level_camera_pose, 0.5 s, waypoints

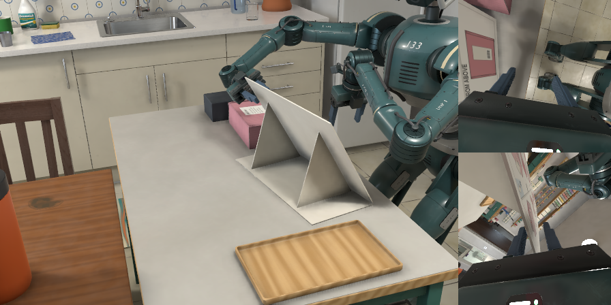R 73 496 1415, 44 0 -90, 78 -50 38, 35. L 326 590 1426, -8 95 31, 96 -1 27, 75. Base. Camera 1515, -2 43 90, 100 4 0
R518624604544500410578450538035 L581648606492595531596499527075 B500500500

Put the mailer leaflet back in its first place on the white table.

R512624617
